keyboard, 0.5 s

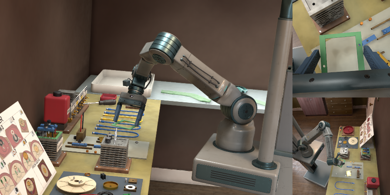R -40 577 1890, -22 87 -45, -89 2 46, 93. Base. Camera 1533, 2 24 97, 100 -8 0

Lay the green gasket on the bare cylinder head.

> a12 r34 s51 e19 x2
